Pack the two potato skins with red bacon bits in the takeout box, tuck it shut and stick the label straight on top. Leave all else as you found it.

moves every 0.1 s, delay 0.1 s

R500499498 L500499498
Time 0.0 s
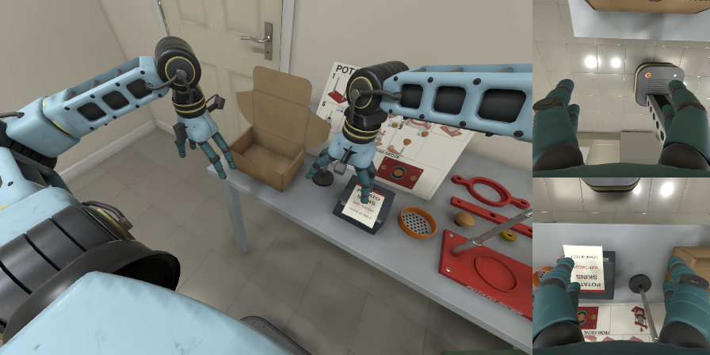C549 R538596327500600500415500553112t519434631i519566631m481566631r481434631e567519259 L459593342500600500585500447112t519566631i519434631m481434631r481566631e395558307 E532549

E491499
E467497
E434494
R501500499 E401490
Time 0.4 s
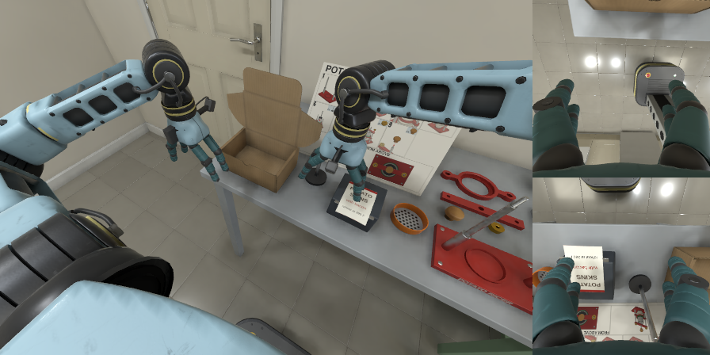C549 R527596331500600499410500543112t519434631i519566631m481566631r481434631e563519266 L447593337500600500590500457112t519566631i519434631m481434631r481566631e387559295 E526549

E377488
E365486
E369487
E387489
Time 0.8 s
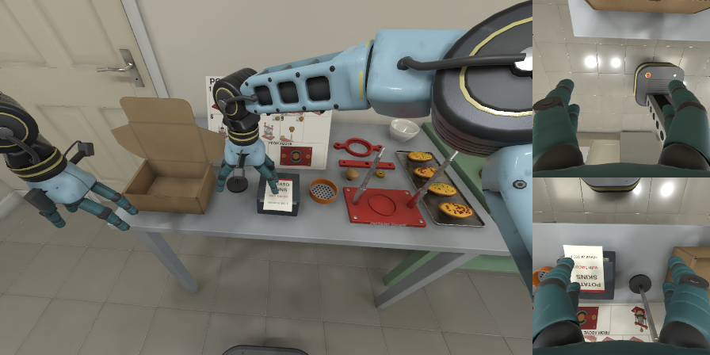C545 R464597330500600499401500484112t519434631i519566631m481566631r481434631e530521297 L394594288500600500599500517112t519566631i519434631m481434631r481566631e370560219 E491545

E418492
hold
hold
hold
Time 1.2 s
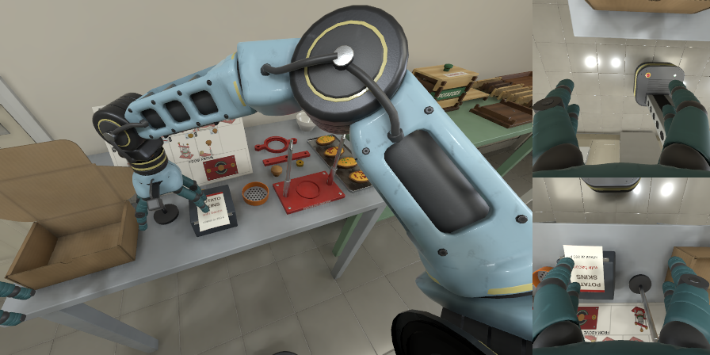C544 R443598320500600500407500463112t519434631i519566631m481566631r481434631e515521303 L384595265500600500593500537112t519566631i519434631m481434631r481566631e375560192 E478544

hold
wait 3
R501498499 L501498499
R501492499e499494500 L501492499e500492500
R501483499e499485500 L501484500e500483500
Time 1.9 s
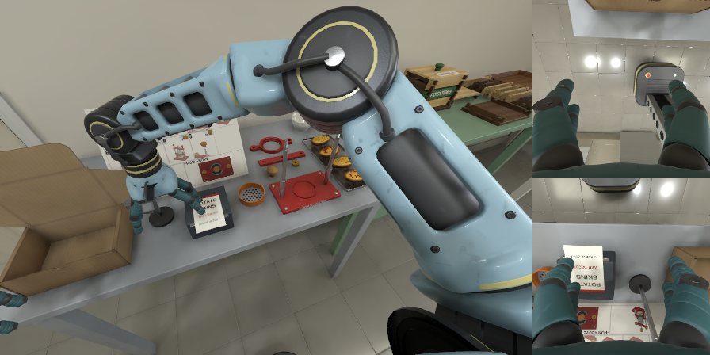C544 R443597320500600500407500462112t519434631i519566631m481566631r481434631e515521303 L384595264500600500593500538112t519566631i519434631m481434631r481566631e375560192 E478544

R502474500e499477500 L501475500e500473500
R502469499e500474500 L502469499e500469500
R502468499e500473499 L502468499e500468500
R501471499e499474499 L501470499e500470500
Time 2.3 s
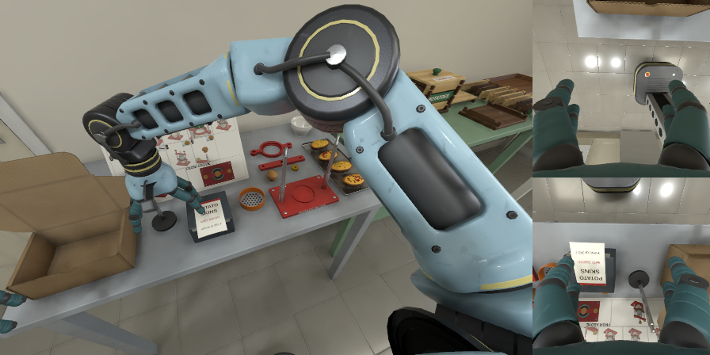C544 R443596320500600500407500462112t519434631i519566631m481566631r481434631e515519303 L384594265500600500593500538112t519566631i519434631m481434631r481566631e375558192 E478544

R501475500e498476500 L501475499e500474500
R501483500e498480501 L501482499e500480500
hold
R502497499
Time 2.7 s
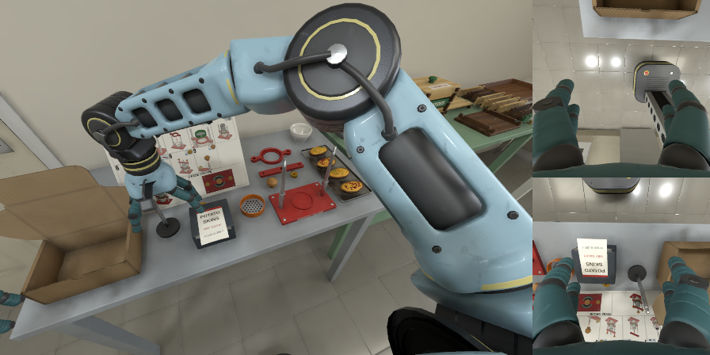C544 R443597320500600500407500462112t519434631i519566631m481566631r481434631e515521303 L384594265500600500593500538112t519566631i519434631m481434631r481566631e375560192 E478544

hold
hold
hold
R504493501t500509500i500491500m500491500r500509500 L501499499t500490500i500510500m500510500r500490500
R508487502t500512500i500488500m500488500r500512500 L500500499t500488500i500512500m500512500r500488500
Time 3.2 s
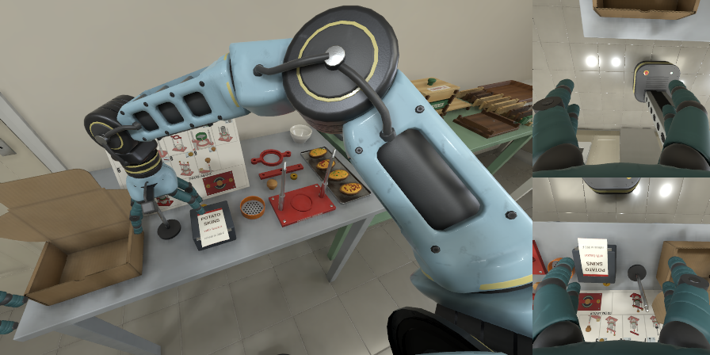C544 R443597320500600500407500462112t519436631i519564631m481564631r481436631e515521303 L384595264500600500593500538112t519564631i519436631m481436631r481564631e375560192 E478544

R515477503500498500500t500511500i500489500m500489500r500511500 Lt500489500i500511500m500511500r500489500
R523471504500495500500t500511499i500490499m500490499r500510499 Lt500489500i500511500m500511500r500489500
R529470505500487500500t500511500i500489500m500489500r500511500 Lt500489500i500511500m500511500r500489500
R533474506500479500500t500511500i500489500m500489500r500511500 Lt500489500i500511500m500511500r500489500
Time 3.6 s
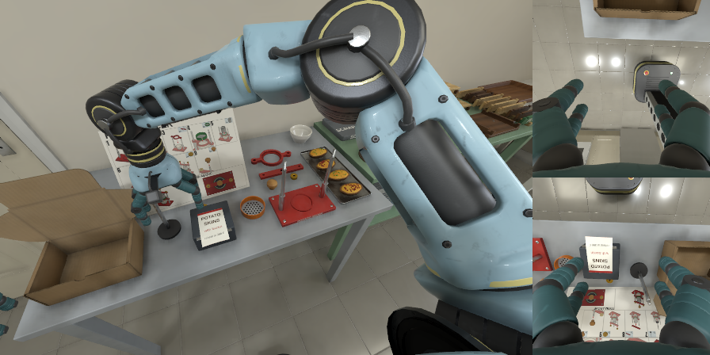C544 R449588321500600500410500457082t519452631i519550631m481550631r481450631e522515304 L384595264500600500593500538082t519548631i519450631m481450631r481550631e375561192 E478544

R535481506500470500500t500511500i500488500m500488500r500512500 Lt500489500i500511500m500511500r500489500
R536486507500464500500t500505500i500491500m500491500r500509500 Lt500498500i500503500m500503500r500497500
R537489507500461499500t500504500i500496500m500496500r500504500 Lt500488498i500519498m500519498r500481498
R537490507500461499500t500501500 Lt500497500i500504500m500504500r500496500
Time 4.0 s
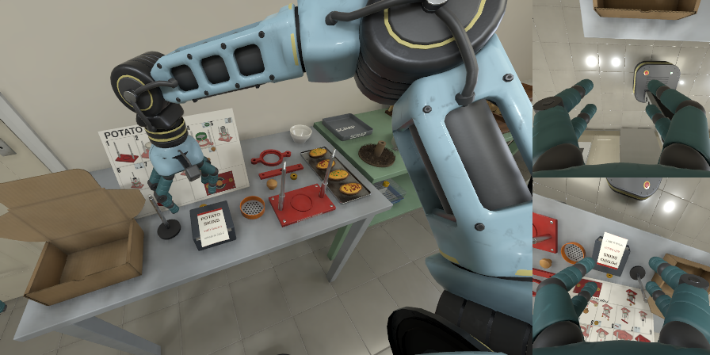C544 R460583324499600500430500429063t519461631i519539631m481539631r481461631e535513307 L384595265500600500593500538066t519540631i519458631m481458631r481542631e375561192 E478544

R537490506500461499500t500509499i500489499m500489499r500511499 Lt500497500i500503500m500503500r500497500
R537490506500461499500t500501500i500499500m500499500r500501500 Lt500503500i500496500m500496500r500504500
R537490506500461500500t500509499i500486498m500486498r500514498 Li500498500m500498500r500502500
R537490507500461499500t500497500i500503500m500503500r500497500 Lt500501500
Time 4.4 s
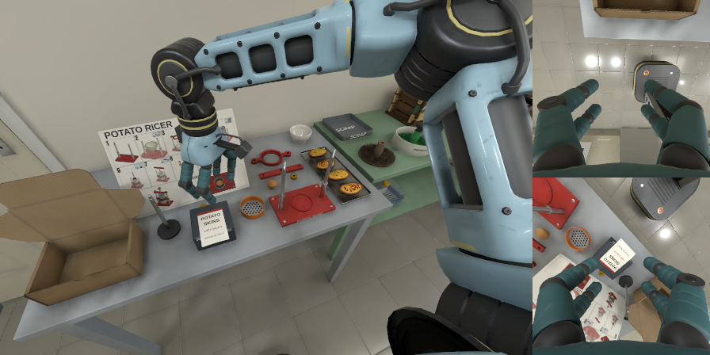C544 R474579327500600500477500403052t519466631i519534631m481534631r481466631e549514310 L384595264500600500593500538057t519537631i519463631m481463631r481537631e375561191 E478544

R537490507500461499500
R537490507500461499500e533507501
R537490506500460500500e533507500
R537490506500460500500
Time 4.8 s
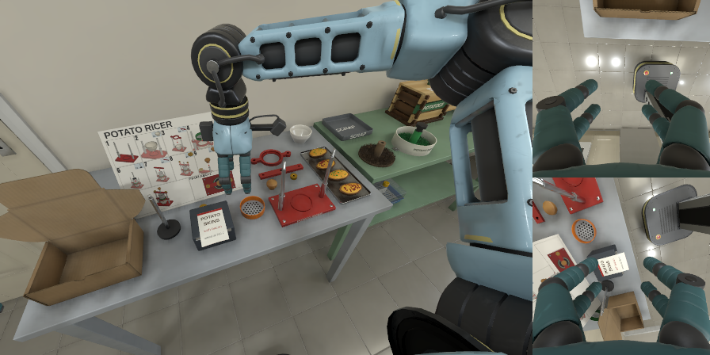C544 R485576329500600500519500402057t519464631i519536631m481536631r481464631e561516311 L383595264500600500593500538058t519537631i519463631m481463631r481537631e375561191 E478544

R537490506500460499500
R537490507500461499500
R536490507500461499500
R536491507500461499500
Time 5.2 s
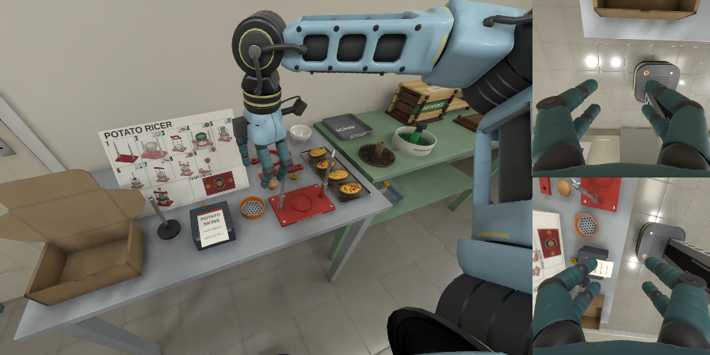C544 R498573332499600500563500422057t519463631i519537631m481537631r481463631e573521310 L383595264500600500593500538058t519537631i519463631m481463631r481537631e375561191 E478544

R535491506500462500500
R533491505500464500500
R527492504500472500500e518508494
R519495503500480499500e511503495
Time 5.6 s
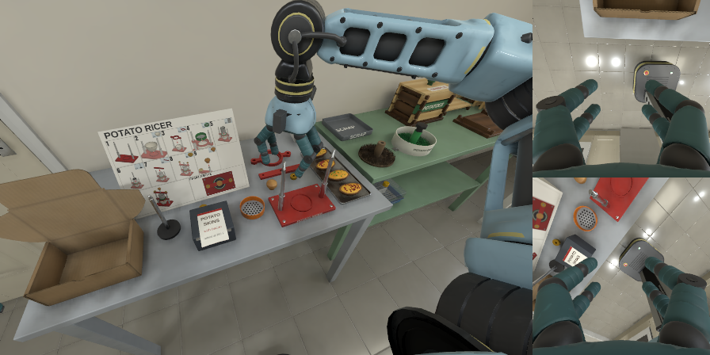C544 R509570334499600500591501458058t519463631i519537631m481537631r481463631e582526308 L383595264500600500593500538058t519537631i519463631m481463631r481537631e375561191 E478544

R510497502500489499500
R504499500
hold
hold
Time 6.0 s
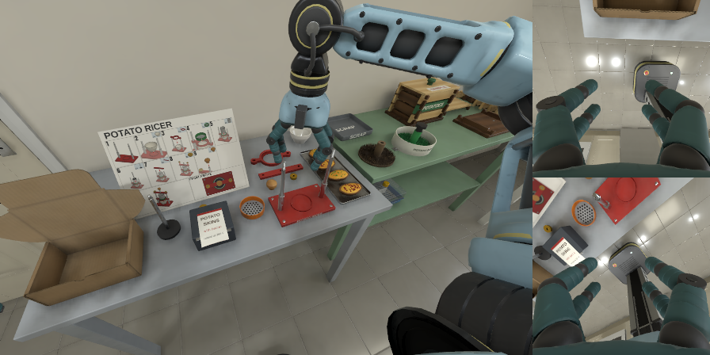C544 R513569335500600500596500471058t519463631i519537631m481537631r481463631e584526307 L383595264500600500593500538058t519537631i519463631m481463631r481537631e375561191 E478544

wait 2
R501499499
R502499499 L502499498
R502499498
hold
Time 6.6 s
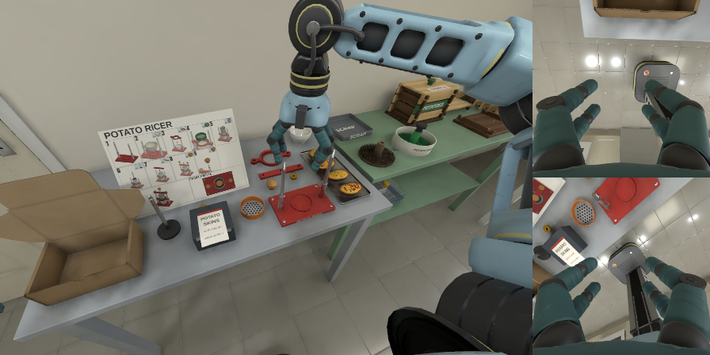C544 R513569335500600500596500471058t519463631i519537631m481537631r481463631e584526307 L384595264500600500593500538058t519537631i519463631m481463631r481537631e375561191 E478544

hold
hold
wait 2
L501499499500497500500
L502499500501493498500
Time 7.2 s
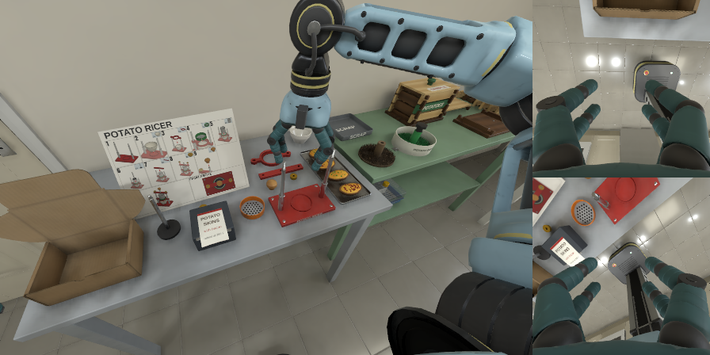C544 R513569335500600500596500471058t519463631i519537631m481537631r481463631e584526307 L384595264500600500592500539058t519537631i519463631m481463631r481537631e375561191 E478544

L504499502501487497500e500505503
L505499504502482495500e500508505
L507499507502476494500e499507505
L510499509501471492500e499511509
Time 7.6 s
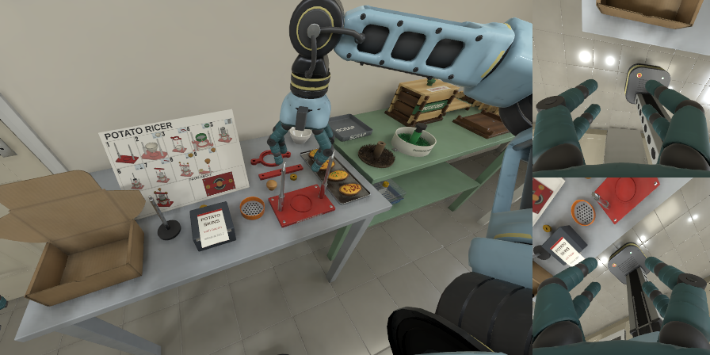C544 R513569335500600500596500471058t519463631i519537631m481537631r481463631e584526307 L385595266505600502583494556058t519537631i519463631m481463631r481537631e375564193 E478544

L513497512500467491500e498511512
L516496516499464490500e498512517
L518494519498462489500e497510520
L521492521496460489500e497508524
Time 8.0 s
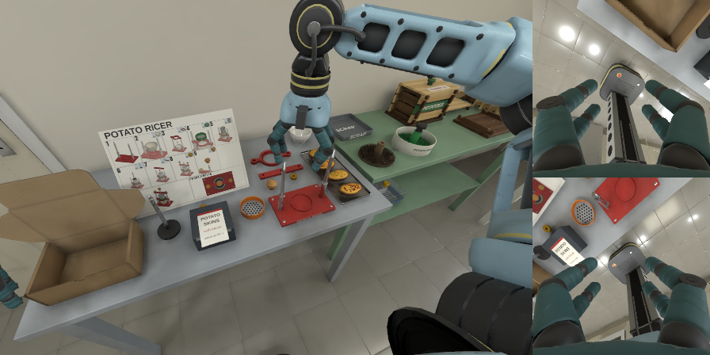C544 R513569335500600500596500471058t519463631i519537631m481537631r481463631e584526307 L390594272516599505550487585058t519537631i519463631m481463631r481537631e374568198 E478544

L524489523494459489500e497507529
L526486524492459491500e497502533
L527483525491458492500e497495534
L527480524489458495500e497490534
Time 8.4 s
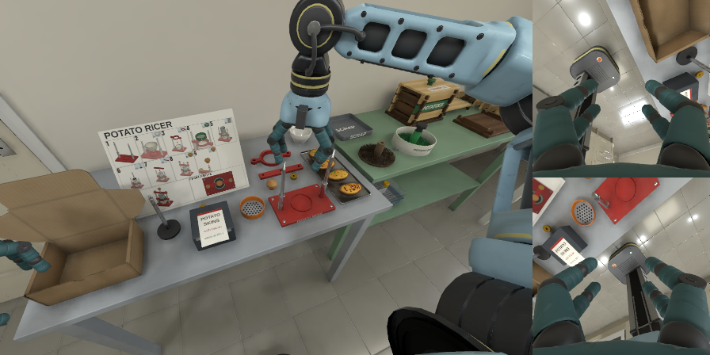C544 R513569335500600500596500471058t519463631i519537631m481537631r481463631e584526307 L399590280524597507501493600058t519537631i519463631m481463631r481537631e373568208 E478544

L527478522488458497500e498484534
L525477519488459500500e500477535
L522477517488459502500e501472532
Re499501501 L519477514489459505500e502469527
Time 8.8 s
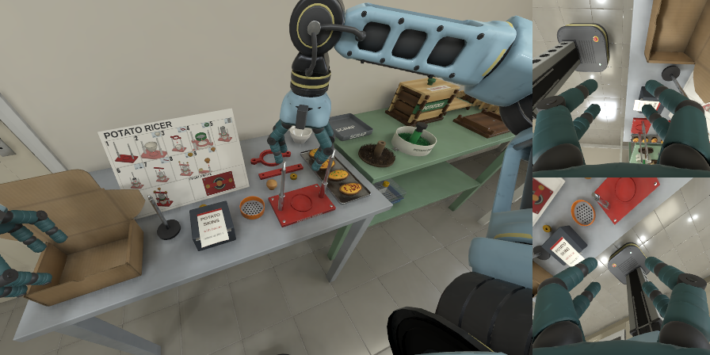C544 R513569334500600500596500471058t519463631i519537631m481537631r481463631e584526307 L408582288522597504452508588058t519537631i519463631m481463631r481537631e372561220 E478544

Re499501501 L515477511491460507500e504467523
L511478509492461508500e505467519
L508480506494464509500e506467515
L505481504495467509500e506468510
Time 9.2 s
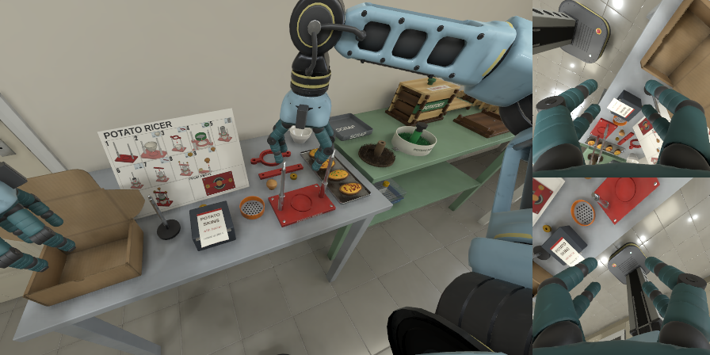C544 R513568334500600500596500471058t519463631i519537631m481537631r481463631e584526307 L412574292510599501414508550058t519537631i519463631m481463631r481537631e374550228 E478544

L502483503497471508500e506472507
L501486501498475507500e505477503
L500489501499480506500e505482503
L499492500500486504500e504487502
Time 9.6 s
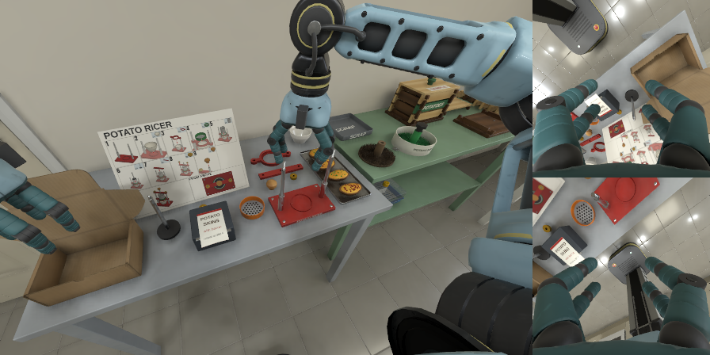C544 R513568334500600500596500471058t519463631i519537631m481537631r481463631e584526307 L412569293501600500403501522058t519537631i519463631m481463631r481537631e376540230 E478544

hold
L500498499500497501500
hold
hold
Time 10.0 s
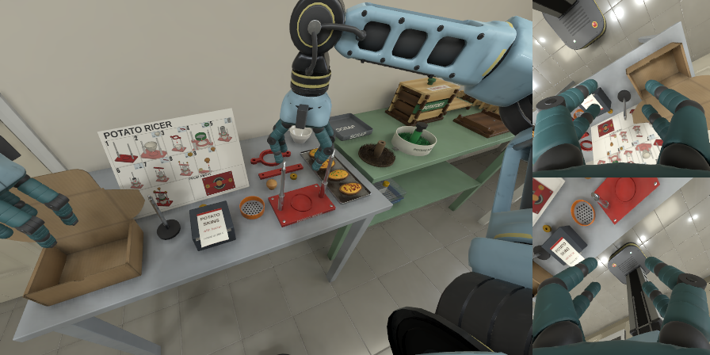C544 R513568334500600500596500471058t519463631i519537631m481537631r481463631e584526307 L412568293500600500402500518058t519537631i519463631m481463631r481537631e377539230 E478544

hold
B501500498
B504500492
B508500482
B513500472
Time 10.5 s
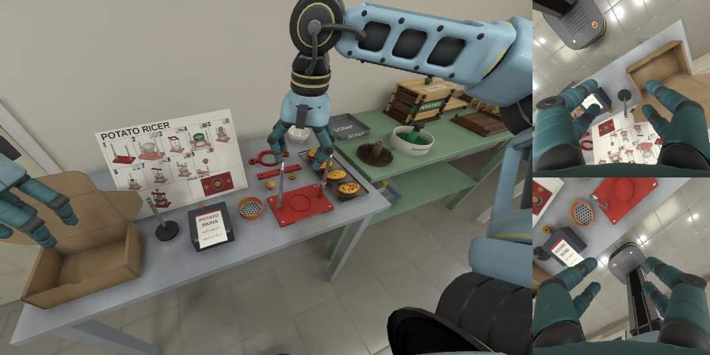C544 R513568335500600500596500471058t519463631i519537631m481537631r481463631e583526308 L412568293500600500402500518058t519537631i519463631m481463631r481537631e377539229 E478544

B517499463
B521499454
B525498446
B528498438
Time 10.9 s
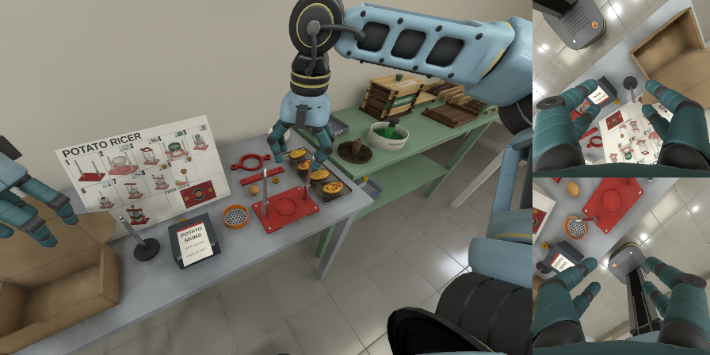C544 R513568335500600500596500471058t519463631i519537631m481537631r481463631e584526308 L412568293500600500402500518058t519537631i519463631m481463631r481537631e377539230 E478544

B531498432
B533498427
B535497424
B536497421
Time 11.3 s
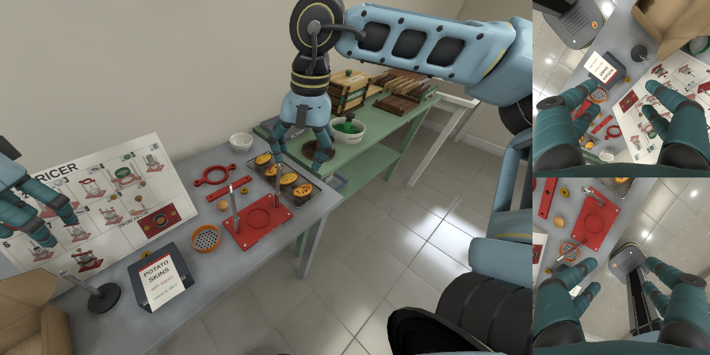C544 R513568335500600500596500471058t519463631i519537631m481537631r481463631e584526307 L412568293500600500402500518058t519537631i519463631m481463631r481537631e377539230 E478544

B536497420
B536497419
B536497420
B535497423
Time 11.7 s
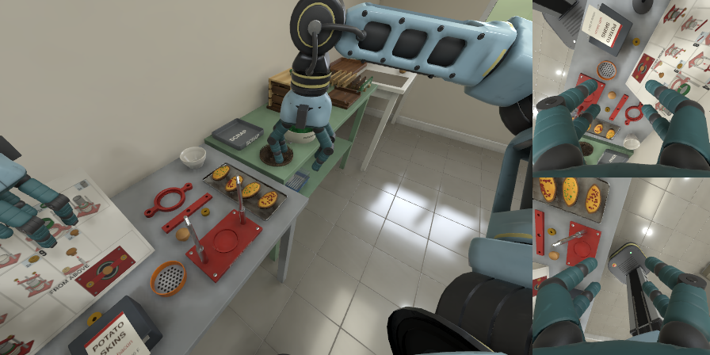C544 R513568334500600500596500471058t519463631i519537631m481537631r481463631e584526307 L412568293500600500402500518058t519537631i519463631m481463631r481537631e377539230 E478544

B534497427
B531498431
B528498437
R501499498 B525498444
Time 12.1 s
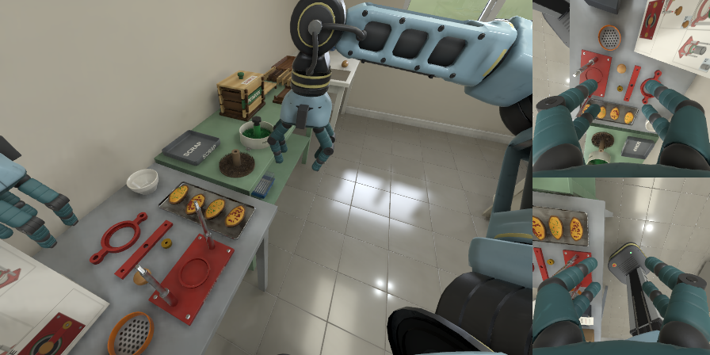C544 R514568334500600500596500471058t519463631i519537631m481537631r481463631e583526307 L412568292500600499402500518058t519537631i519463631m481463631r481537631e377539225 E478544

B522499452
B518500461
B514500470
B509499480
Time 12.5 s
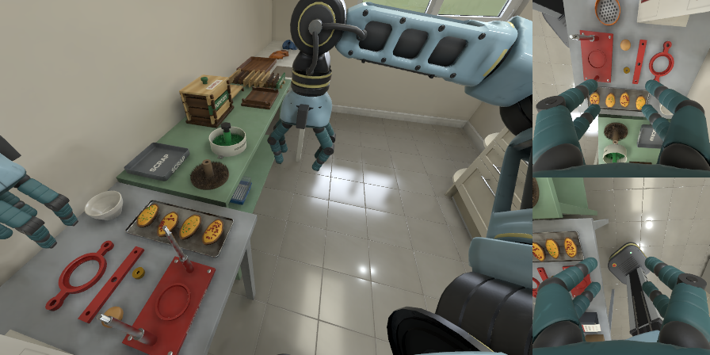C544 R513568334500600500596500471058t519463631i519537631m481537631r481463631e584526307 L412568292500600500402500518058t519537631i519463631m481463631r481537631e377539228 E478544

B504500490
hold
hold
hold
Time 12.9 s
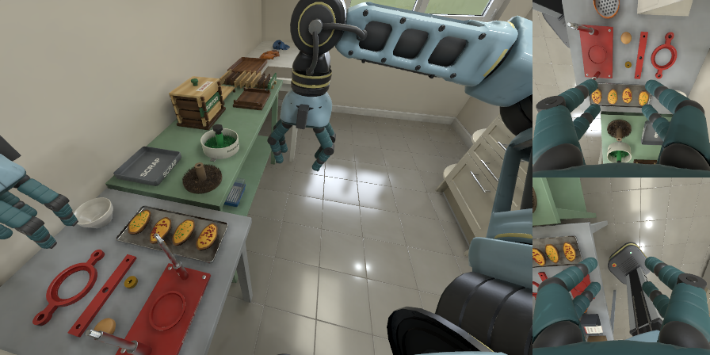C544 R513568334500600500596500471058t519463631i519537631m481537631r481463631e584526307 L412568293500600500402500518058t519537631i519463631m481463631r481537631e376539230 E478544

hold
hold
hold
hold
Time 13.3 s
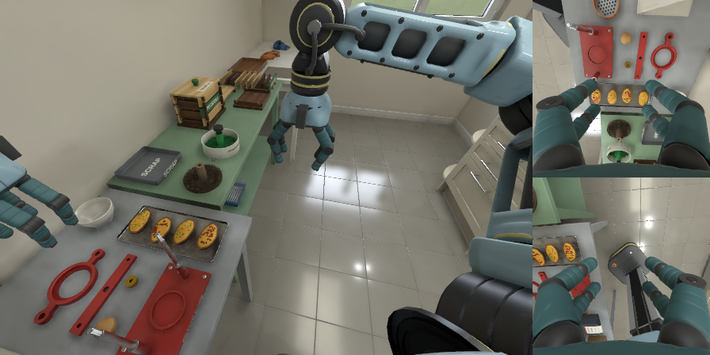C544 R513568334500600500596500471058t519463631i519537631m481537631r481463631e584526307 L412568293500600500402500518058t519537631i519463631m481463631r481537631e377539230 E478544

L501500499
R499499500 L500504506
R497500503 L501510515
R493500508 L501519530
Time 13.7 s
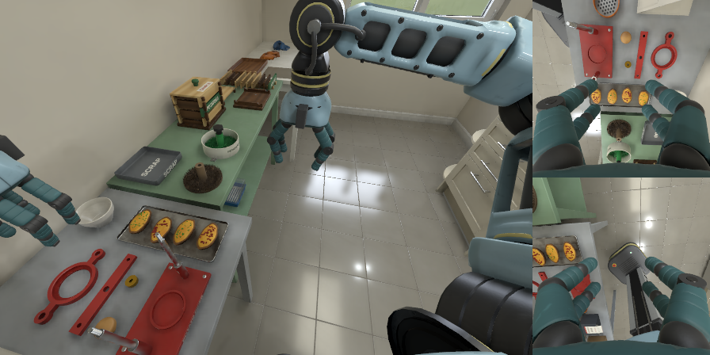C544 R513568335500600500596500471058t519463631i519537631m481537631r481463631e583526308 L412570295500600500402500518058t519537631i519463631m481463631r481537631e377539232 E478544

R491500511 L502527543500499500500
R489500513 L502533552
R488499514500501500500 L502536556501499500500
R487499514 L502538557
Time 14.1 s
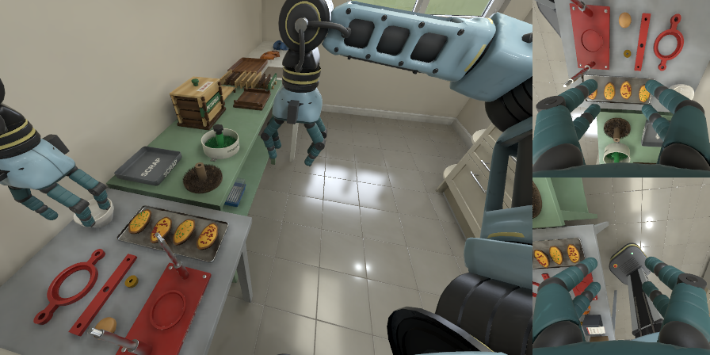C544 R509568339500600499596500470058t519463631i519537631m481537631r481463631e579525309 L412580312501600498401501517058t519537631i519463631m481463631r481537631e382541244 E478544

R487499514501501500500 L502540554502499501500
R487499514 L502546547
R487499514 L502552539502499501500
R487499514 L501559530
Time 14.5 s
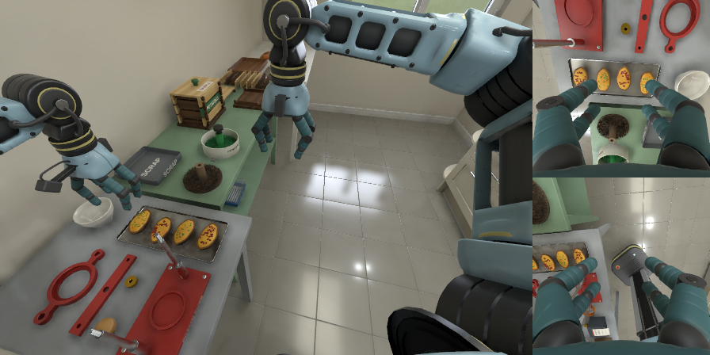C544 R504568345500600500595500469058t519463631i519537631m481537631r481463631e572524312 L413599331500600498401500516058t519537631i519463631m481463631r481537631e390547257 E478544

R487499514 L500564523
R488500513 L500565518
R488499512501501500500 L501561515
R491499509 L501549511
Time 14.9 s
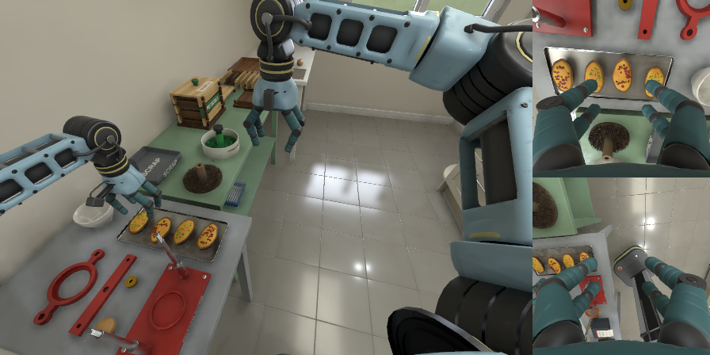C544 R500568350500600500595500469058t519463631i519537631m481537631r481463631e567524314 L413619337500600499401500516058t519537631i519463631m481463631r481537631e396557263 E478544

R494499506 L501535507
R497499503 L500519503
hold
hold
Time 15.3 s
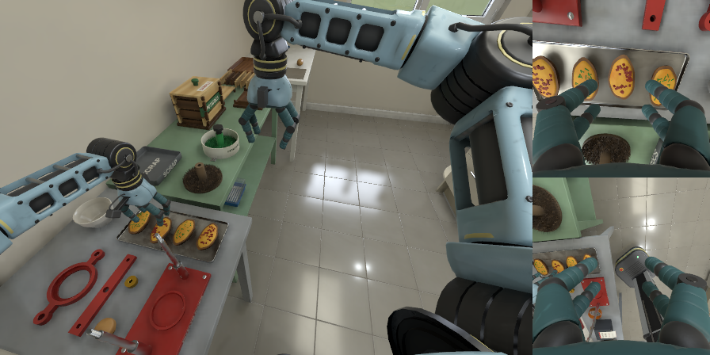C544 R498568352500600500595500469058t519463631i519537631m481537631r481463631e564524314 L413628339500600499401500516058t519537631i519463631m481463631r481537631e398561265 E478544

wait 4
L500499499
hold
hold
L500506499
L500513499500499500500
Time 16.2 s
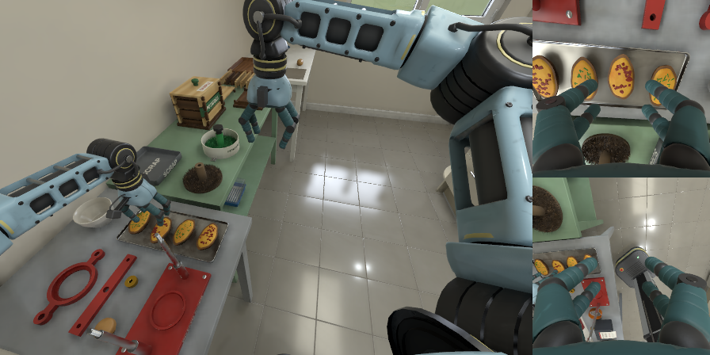C544 R498568352500600500595500469058t519463631i519537631m481537631r481463631e564524314 L413629340500600500401500516058t519537631i519463631m481463631r481537631e398562265 E478544

L500524498
L500531498500498500500
L500533498
L501531498501498500500
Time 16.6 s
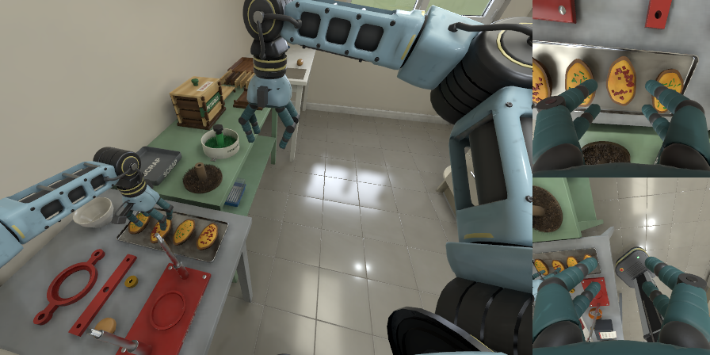C544 R498568352500600500595500469058t519463631i519537631m481537631r481463631e564524314 L413637339500600499401500514058t519537631i519463631m481463631r481537631e400566266 E478544

L501525498
L500520498
L500514498500500500500
L500510498
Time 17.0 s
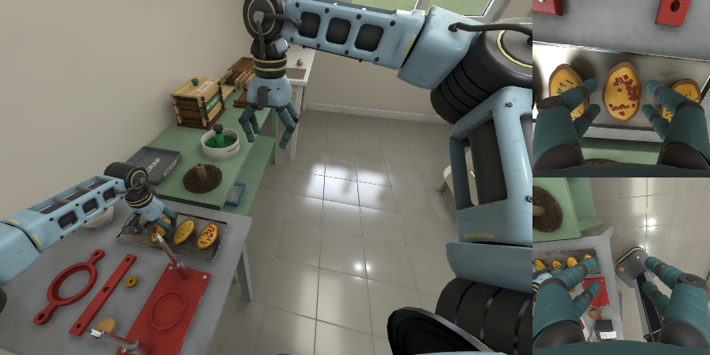C544 R498568352500600500595500469058t519463631i519537631m481537631r481463631e564524314 L413647339500600500401500513058t519537631i519463631m481463631r481537631e402570266 E478544

L500505499
hold
hold
hold
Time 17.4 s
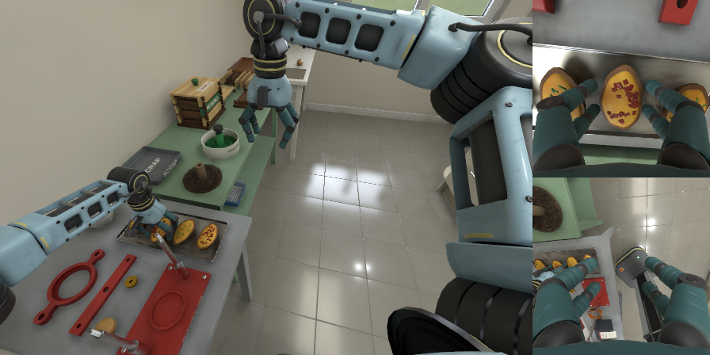C544 R498568352500600500595500469058t519463631i519537631m481537631r481463631e564524314 L413648339500600500401500513058t519537631i519463631m481463631r481537631e403571266 E478544

Lt500495500i500505500m500505500r500495500
hold
Lt500495500i500505500m500505500r500495500
Lt500495500i500505500m500505500r500495500
Lt500495500i500505500m500505500r500495500
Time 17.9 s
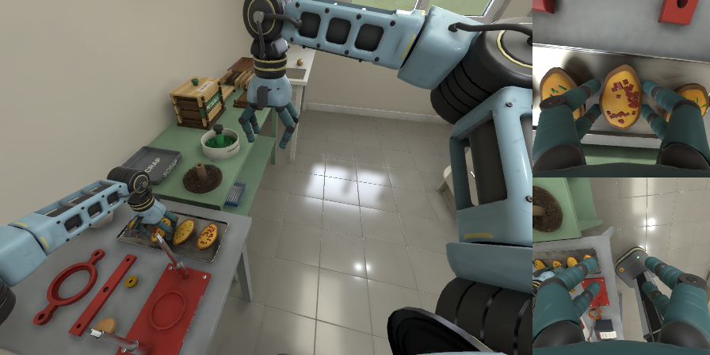C544 R498568352500600500595500469058t519463631i519537631m481537631r481463631e564524314 L413648339500600500401500513047t519531631i519468631m481467631r481533631e403571266 E478544

Lt500495500i500505500m500505500r500495500
Lt500495500i500505500m500506500r500495500
Lt500495500i500506500r500494500
Lt500497500m500501500
Lt500500499i500506499m500501499
Li500502499r500493499
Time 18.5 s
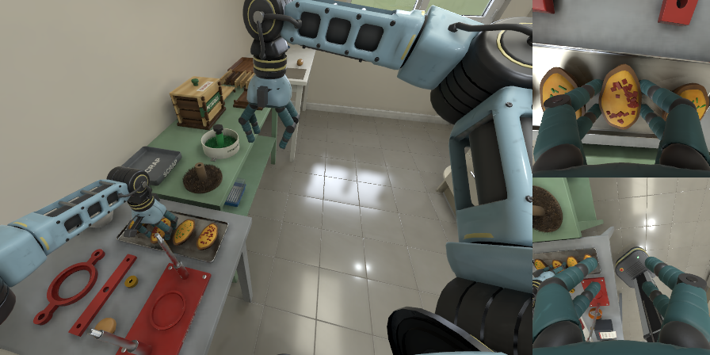C544 R498568352500600500595500469058t519463631i519537631m481537631r481463631e564524314 L413648339500600500401500513042t519529632i519471632m481467632r481531632e403571266 E478544

Lm500501499
Lt500498500i500504499m500503500r500496499
Lt500496499i500508498m500507499r500493498
L501498498
L501496498t500497500
L500490499t500497500i500507499m500506499
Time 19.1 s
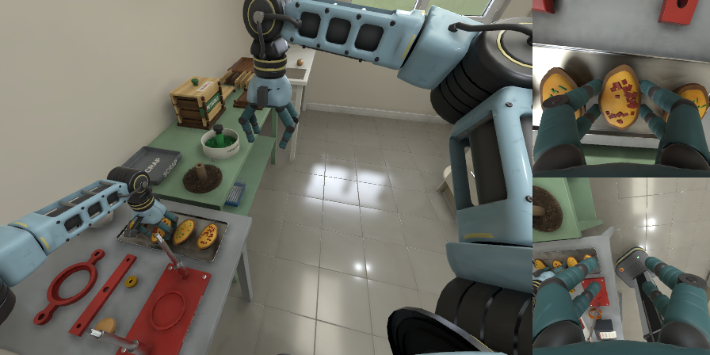C544 R498568352500600500595500469058t519463631i519537631m481537631r481463631e564524314 L413648339500600500401500513041t519528630i519471631m481467631r481530631e402571266 E478544

L500482499
R500500498 L500470499
R499500498 L500457498
R493504496 L500446497
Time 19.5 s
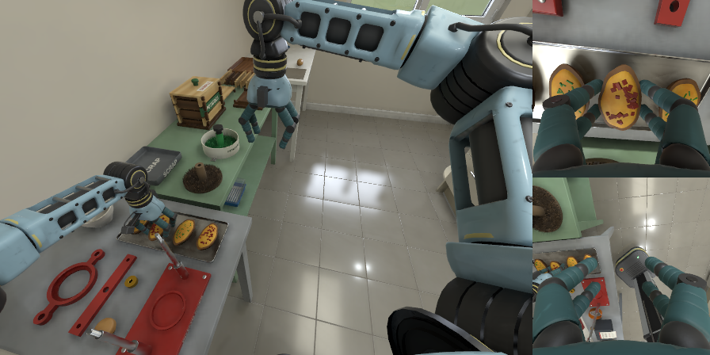C544 R498568352500600500595500469058t519463631i519537631m481537631r481463631e564524314 L413641339500600500401500513041t519528631i519471631m481467631r481530631e400566265 E478544

R484509492e488499502 L500438495500499500500e490469496
R472518487e480500504 L501436488500496500500
R460526482e471502506 L501437479499493501500
R451532479e463506507 L501440469499489502500
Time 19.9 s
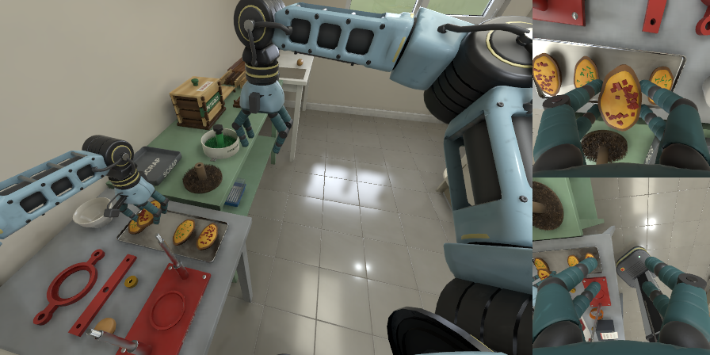C544 R491573349500600500595500469058t519463631i519537631m481537631r481463631e558524315 L413620337499600501401499510041t519528631i519471631m481467631r481530631e394555261 E478544

R446534477500500501500 L501442462499486503500
R445536476 L501444457499485503500
R446537477 L502445455499484503500
R452541479 L503445455498484503500
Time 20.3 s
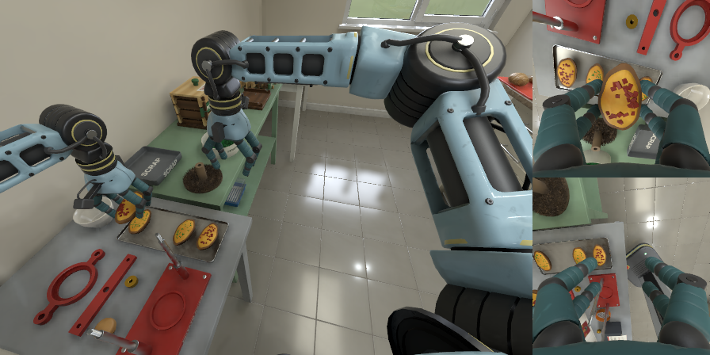C544 R471586341501600500595499469058t519463631i519537631m481537631r481463631e543527317 L414597322495600500400495492041t519528631i519471631m481467631r481530631e386546252 E478544

R460547482 L503445455498484503500
R469555486 L503446456498484503500e491477476
R477561490 L503448457498484503500e495470475
R482563492 L503454463499486502500e499467477
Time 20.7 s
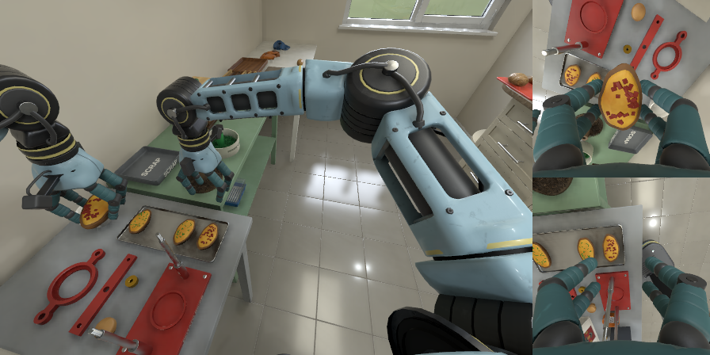C544 R459602336501600500595499469058t519463631i519537631m481537631r481463631e531536318 L414580309492600499403492475041t519528631i519471631m481467631r481530631e383538242 E478544

R485563493 L503464471499489501500e501470480
R487554494 L502477481499493501500e503477486
R490542495 L501488490e503486493
R495526497 Le503492498
